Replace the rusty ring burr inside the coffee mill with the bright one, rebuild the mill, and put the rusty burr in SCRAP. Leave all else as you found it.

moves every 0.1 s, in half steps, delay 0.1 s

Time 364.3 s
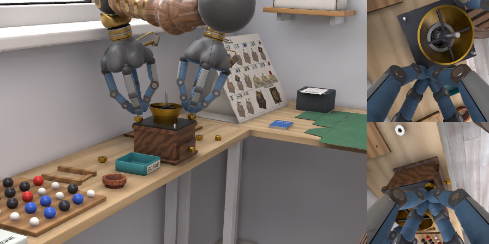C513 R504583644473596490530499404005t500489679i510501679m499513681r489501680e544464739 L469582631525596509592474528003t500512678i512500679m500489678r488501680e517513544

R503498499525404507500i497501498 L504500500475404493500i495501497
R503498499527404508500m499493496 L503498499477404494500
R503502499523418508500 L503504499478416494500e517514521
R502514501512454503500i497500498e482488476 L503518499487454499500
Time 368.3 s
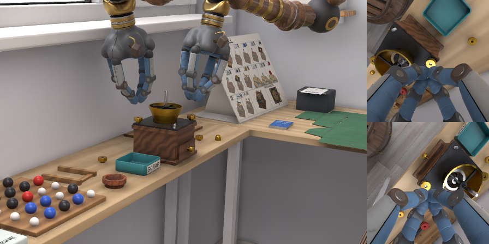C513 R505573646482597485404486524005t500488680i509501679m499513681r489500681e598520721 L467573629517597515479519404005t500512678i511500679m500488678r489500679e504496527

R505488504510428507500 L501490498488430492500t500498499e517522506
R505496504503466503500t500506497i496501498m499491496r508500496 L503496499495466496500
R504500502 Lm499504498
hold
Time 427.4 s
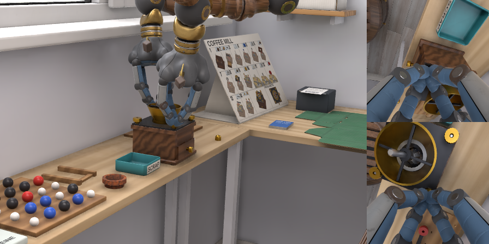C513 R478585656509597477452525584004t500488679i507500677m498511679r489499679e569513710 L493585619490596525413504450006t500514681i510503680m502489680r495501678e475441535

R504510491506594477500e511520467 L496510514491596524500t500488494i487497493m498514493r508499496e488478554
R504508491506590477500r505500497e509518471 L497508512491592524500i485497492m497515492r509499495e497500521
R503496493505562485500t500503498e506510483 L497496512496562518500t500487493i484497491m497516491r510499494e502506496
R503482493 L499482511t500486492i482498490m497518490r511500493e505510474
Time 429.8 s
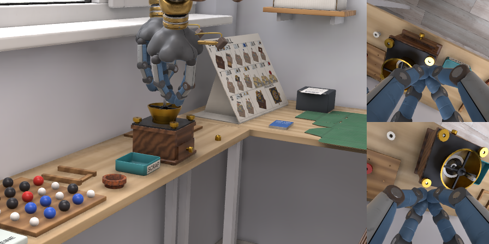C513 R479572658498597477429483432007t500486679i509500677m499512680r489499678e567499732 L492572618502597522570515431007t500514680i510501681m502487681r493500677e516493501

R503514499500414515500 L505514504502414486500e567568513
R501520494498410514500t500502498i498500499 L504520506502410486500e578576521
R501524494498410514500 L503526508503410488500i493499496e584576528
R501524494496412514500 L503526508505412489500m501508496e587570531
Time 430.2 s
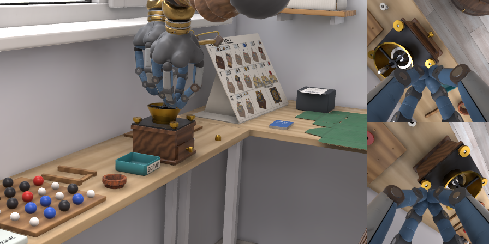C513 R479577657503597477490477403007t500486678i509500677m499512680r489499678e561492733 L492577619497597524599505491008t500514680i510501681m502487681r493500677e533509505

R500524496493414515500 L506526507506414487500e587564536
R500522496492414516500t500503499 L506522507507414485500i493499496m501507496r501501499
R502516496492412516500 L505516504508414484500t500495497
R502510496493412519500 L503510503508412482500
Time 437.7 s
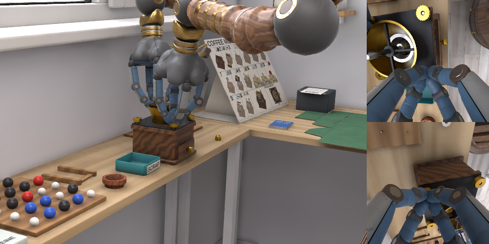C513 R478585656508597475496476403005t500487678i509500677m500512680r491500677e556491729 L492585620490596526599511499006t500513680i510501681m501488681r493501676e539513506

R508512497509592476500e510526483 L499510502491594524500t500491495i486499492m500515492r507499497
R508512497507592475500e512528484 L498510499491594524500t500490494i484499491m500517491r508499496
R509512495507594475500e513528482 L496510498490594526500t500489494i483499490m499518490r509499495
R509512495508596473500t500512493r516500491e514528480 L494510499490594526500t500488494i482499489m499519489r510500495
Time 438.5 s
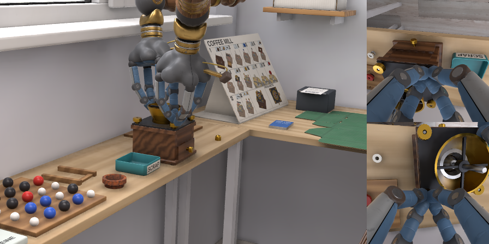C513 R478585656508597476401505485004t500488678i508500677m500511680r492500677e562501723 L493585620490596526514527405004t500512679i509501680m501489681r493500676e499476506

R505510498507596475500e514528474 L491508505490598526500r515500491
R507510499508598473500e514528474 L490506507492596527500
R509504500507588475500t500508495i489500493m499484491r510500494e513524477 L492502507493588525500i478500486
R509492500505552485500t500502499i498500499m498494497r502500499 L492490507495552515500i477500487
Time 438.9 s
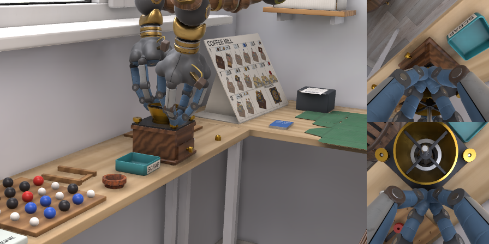C513 R478585655508597476423522560005t500488678i509500678m501512680r492500677e565506719 L493585619491596525437514424004t500512680i509500680m501488681r493500677e484456519

R510482498502508496500i498499499m498493496r502500499 L492480507500510504500
R509478500497460512500 L497476505505462489500
R508476502494426523500t500503498i498499498r503500498e494476528 L502474501506426477500
R506472505495412529500e492470536 L504474495505414471500i478499485
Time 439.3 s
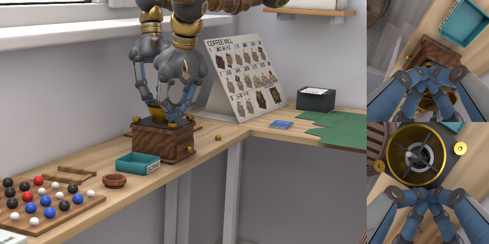C513 R479582656508597476414519547007t500486679i509499678m500513680r491500678e566505723 L491581620492596525450518415004t500512680i509501681m500488681r493500677e486459514

R504468511497410530500m499493496e493468539 L501470494503412470500
R504470511497410530500i498500499e495468540 L499470493502410468500
R504472511499410530500e494466537 L500472496499410469500
R503478508500410529500e491464533 L502478496497412472500
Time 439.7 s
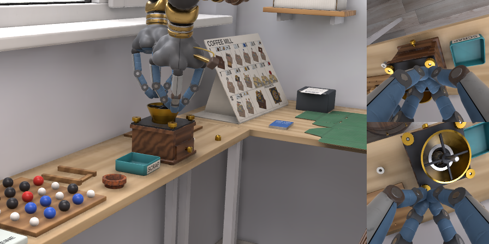C513 R479575657501597477402496480007t500486679i510499677m500513680r491500678e566498732 L492575618498597523521523405004t500512680i509501681m500489681r493500677e497470504

R502484505501418522500e486466525 L502484496498420477500t500492496i488499493m500514492r506499497
R503490503501452512500e488480512 L501492498500452487500t500496498i493499496m501509495r501499500
Lt500496497i493498496m501509495r501499499
Rr502500498 Lm501509495r501500499
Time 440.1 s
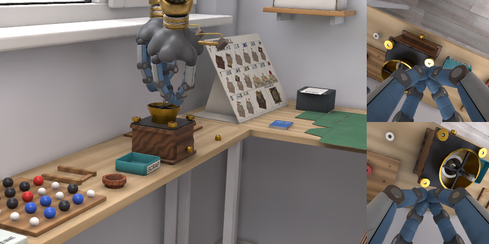C513 R479572658498597478424484437007t500486679i510499677m500513680r491500678e564493736 L492572617502597523565516425006t500513680i510500681m501487682r492500678e503478501

Rm500493496
hold
Rr503500499
R503504499500476504500 L504504502500476496500
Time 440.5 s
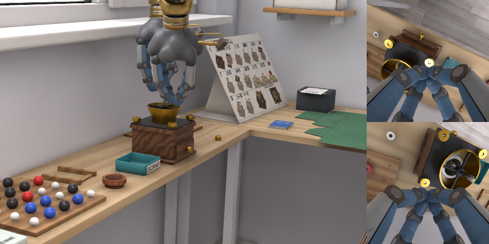C513 R479572658499597478425484435007t500486679i510499677m500513680r490499678e564493736 L491572618501597523566516427006t500513680i510500681m501487682r492500677e503477501

R503514497499438511500 L502514505501438489500i493499496e539554501
R502520496498418514500 L501522507501416487500m500509495e559576501
R500526496496414514500 L503528508503414488500e573586505
R501532494496414514500 L502532510505414489500t500496498e582588509
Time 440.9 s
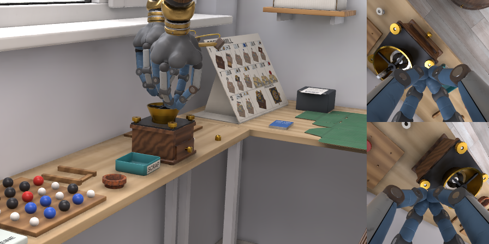C513 R479577657503597476470478407007t500486679i510499677m500513680r490499678e559489736 L491577619498597524595509472006t500513680i510500681m501487681r492500677e515493501

R502528496496414514500 L500528509508414488500m500508495e585584515
R502522496493412515500 L501522507509414486500i493499496r501501499e589580521
R501520498492420516500m500494497 L504520506507422485500e580570526
R503524499495454511500 L503526503503454493500e547542522
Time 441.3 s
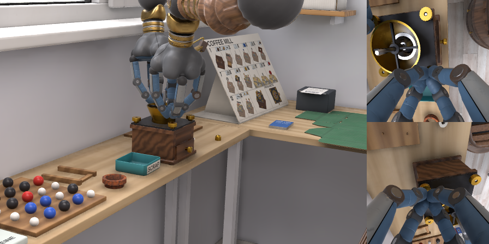C513 R479583656508597475535474410007t500486679i510499677m500513680r490499678e554485733 L491583620492596526593498535007t500513680i509500680m500487681r491500677e535510505

R504526502500496500500 L501528503499494502500i494500496m501508496e507508510
R502516501505542489500 L502516501496540514500i493500496
R503512497507576481500t500504498i494499497m499490495r506500497 L504512502493576521500m500507496
R503512497506590477500t500509495i488500493m499484490r513499493e512526488 L501510503492592523500t500495497m500508496r502500499
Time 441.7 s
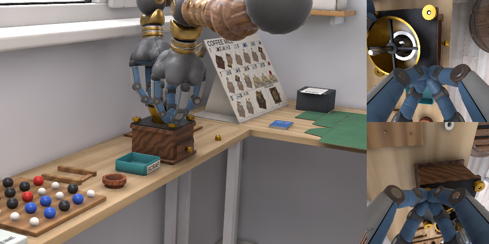C513 R479585656508597475511474404006t500487678i510500678m501512680r491500677e555488732 L491585620490596526599507513006t500514680i510501680m501488680r492501676e529505504

R505512498507592475500t500512493i484500490m499479487r516499490e509524486 L501510503491594524500t500490494i486499491m500515491r508500496
R508512497507592475500e511526485 L499508502491590524500t500489494i484499491m500517491r509499496
R508512497507594475500e512528484 L498508499492584523500t500488494i483499490m499519490r510500495
R509510495507594475500e513528482 L496508498493576521500t500487494i482499490m499520490r511500495
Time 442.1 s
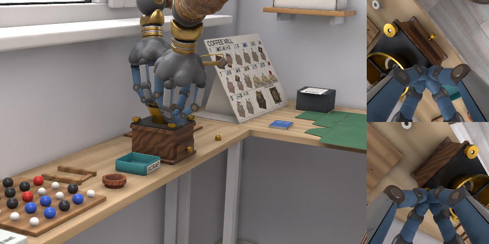C513 R478585657507597475435486426004t500488678i509500677m501512679r492500676e558492730 L492585621491596526578523442005t500513679i509501680m501488680r493500676e510489503

R509510495507594475500t500512494i484500491m499479488r515500492e514530480 L495508497496548514500t500487493i481499488m499521488r512500493
R506510496507594475500e514530480 L492508498497518505500t500486493i479499488m500522487r513500493
R506510496507596475500e514530480 L492510498t500485492i478499487m500523486r514500492
R506510496507596475500r515499491e515530478
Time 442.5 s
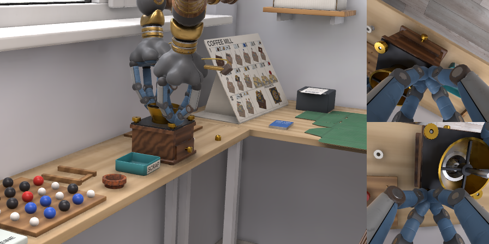C513 R478585656507597475402502479004t500488678i509500678m501512680r493501677e561498727 L492585621492596526569524432004t500512679i509501680m501489681r494500676e505483505

R506510496507596475500t500508496i489500494m499484491r510499495e515528476
R507508499508598473500t500508495m498483490e515528476 L492508498
R508504502507590475500t500509495i487500493m498482490r511499494e515526478 L492504498m499524486r514500492
R506492501505556485500t500511494i486500491m497481489r512499493e508514488 L492492498
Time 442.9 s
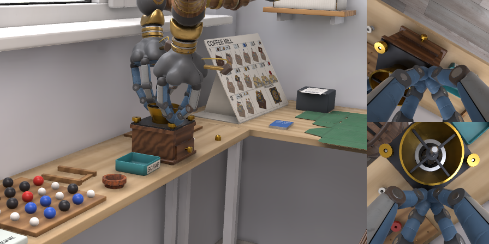C513 R478585656508597475417520552005t500488679i509499678m503513680r493501677e564503723 L492585621492596526569524432004t500512680i509501680m500489681r493500677e504483505

R508480502502514496500i484501491m497479488r513499492e501498503 L494480499501502503500
R507474503499462513500t500512493i484500490m497478487r515499491e496484518 L500474500500506500500r515500491
R508470506497418525500m498478487e494472532 L501468498496510498500i478499487m500523486r514499491
R507464510497400534500t500513493i484501490e494464541 L503464495496510494500i478499486r515500491
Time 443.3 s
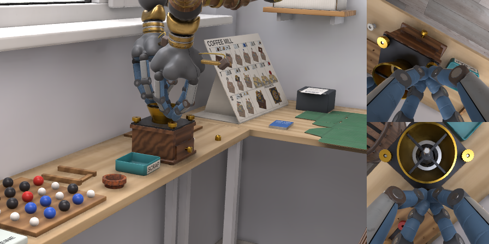C513 R479580656506597476404512525005t500488679i509499678m501512680r493500677e564501727 L490580620493597525566523429004t500512680i509501681m500489681r493500677e502479504

R505460513498398537500t500507496i491501495m499486492r508499495e499460546 L502460492496510489500
R506464511500398533500t500502498i498501498m499493496r501499499e494458541 L500464491495512491500
R505474509502400529500i498502499e489460534 L499474493496510494500
R504486506502434519500r502499499e488472521 L499486497498506495500t500489494i485499491m500517490r509500495
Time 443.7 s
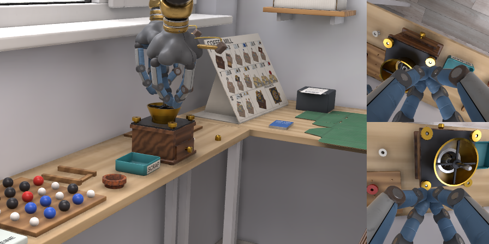C513 R479573659497597478418485444007t500486679i510499678m501513681r491500678e564492737 L490572618502597522562517423004t500512680i509501681m500489681r493500677e497470504

R502494501499476506500m498493496 Lt500495497i493500495m500509495r501499499
Ri497501498
R503498499500500500500 Lt500495497m501509495
R506500501r503499498 L503498499i492500496r501499499
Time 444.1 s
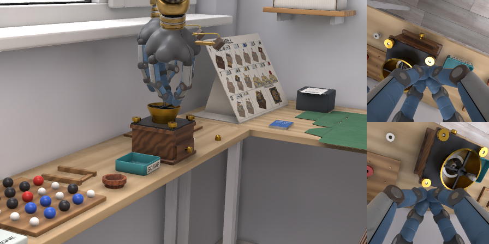C513 R479572659497597477421484440007t500486679i510499678m501513680r491500678e564491738 L490572618503597522561516423006t500513680i510501680m501488682r492500677e496469504

R523518508505508498500t500501499i501501499m499496497r499499499 L484490482494508504500t500498498i496500497m501505496r498499500
R543540518511518494500t500495499i508501500m499504498r492499500 L459478459489518506500t500506498i506500498m501496497r490499501
R557558524514522493500t500490500i514501501m499511499r485499501 L443468443487522505500t500512499i515500499m501488498r483499502e471428495
R564566529516522494500i514501501m499512499r485499501 L436466433485522504500t500512499i516500499m501487498r484499502e475424493
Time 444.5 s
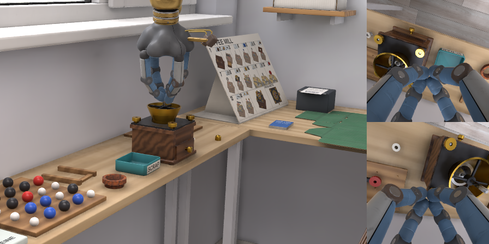C513 R487581662499599485415491448014t500482678i515500677m500515678r485499677e569495738 L482568610502599516552512415014t500518678i514501678m501485679r485499677e493460503

R568568529515522496500r490500501 L433464431485520504500t500508500m500489500e479426493
R568566529515522496500i504500501 L433464431485520504500i506499500
R559558525515522496500m500501501r499501501 L442468440485520504500r499501500
R548544520512520497500 L454474452486520502500t500499500i500499500m499500500
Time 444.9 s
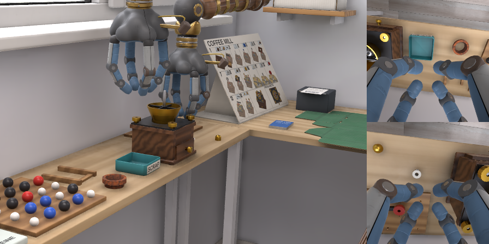C513 R502596670500600497406499465029t500476679i525500679m499525679r476499679e579502738 L466560593500600503535503407033t500526678i526500678m501474679r475499679e490445500

R530526512508512497500 L472484474490514502500
Ri499500500m501499500 L493494492m499501500
hold
R502498501502500501500
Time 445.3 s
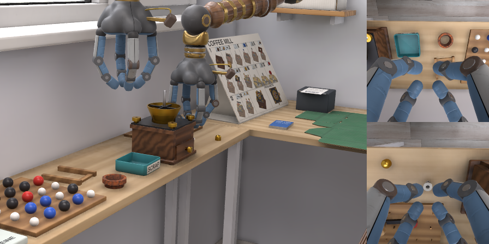C513 R505599671501600500405501468029t500476679i524500679m500524679r476499679e581503737 L464559590500600500531500405031t500525678i525500678m500475679r475500679e489441500

hold
hold
R502520501e492500494
R502540501
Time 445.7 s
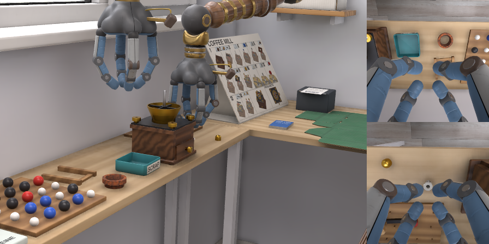C513 R505602671501600500405501468029t500476679i524500679m500524679r476499679e580503737 L464559590500600500532500405031t500525678i525500678m500475679r475500679e489441500

R503540499
R503532499 L502498501
R502528501500500500500
R504524502
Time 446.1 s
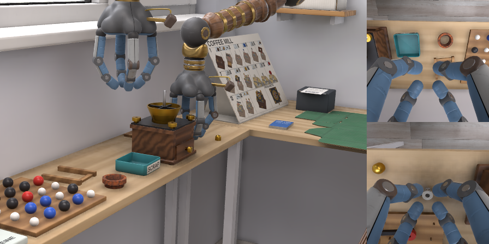C513 R505609670501600500405501468029t500476679i524500679m500524679r476499679e580506734 L464559590500600500532500405031t500525678i525500678m500475679r475500679e489441500

R504514502
hold
hold
hold
Rt500505500i495500500m500494500r505501500
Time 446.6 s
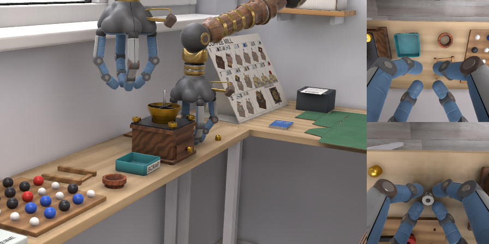C513 R505611671501600500405501468028t500476679i524500679m500524679r476499679e581506733 L464559590500600500532500405031t500525678i525500678m500475679r475500679e489441500

hold
Rt500505500i494500500m500494500r506500500
Rt500505500i494500500m500493500r506500500
Rt500505500i494500500m500494500r506500500
